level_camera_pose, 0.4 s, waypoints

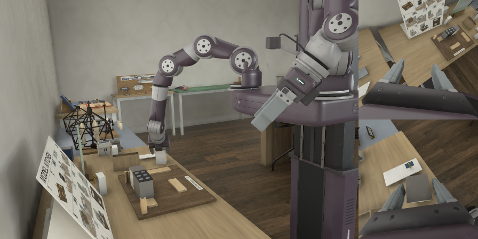R -117 415 1375, 0 71 71, 100 0 1, 71. L 168 121 592, -63 75 21, 32 0 95, 71. Base. Camera 1276, -1 19 98, 100 5 0
R471604594500571571600500501071 L542530398437575521532500595071 B500500500

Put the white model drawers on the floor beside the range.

R471605595499571571600500501071
